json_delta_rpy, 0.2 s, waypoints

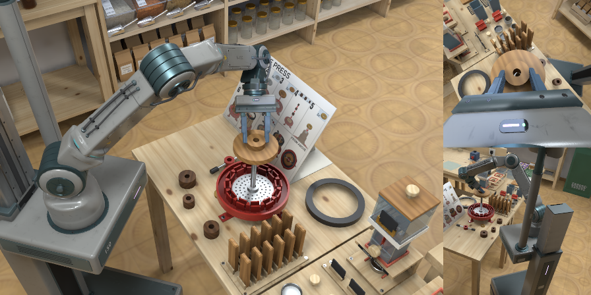R 491 275 1060, 20 -64 -74, -96 -29 0, 50. Base. Camera 647 -653 1936, -19 69 -70, 97 26 0

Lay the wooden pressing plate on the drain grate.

{"arm": {"position": {"x": -0.6, "y": -1.0, "z": -11.1}, "rotation": {"roll": 0.0, "pitch": 0.2, "yaw": -0.1}, "grip": 0.36}, "base": {"forward": 0.1, "left": 0.0, "turn_left": -0.1}}
